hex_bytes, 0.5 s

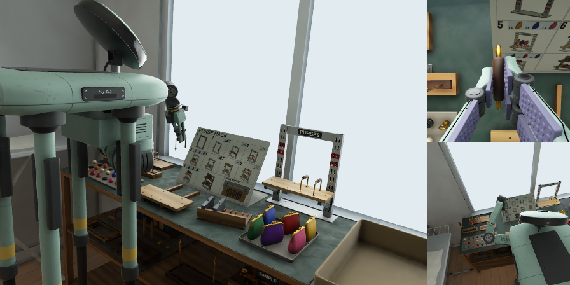R -139 345 1540, 21 94 28, 79 0 -62, 10. Base. Camera 1354, 1 23 97, 100 -6 0

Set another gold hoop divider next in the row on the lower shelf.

775DCD6E6800800800FFD800800800
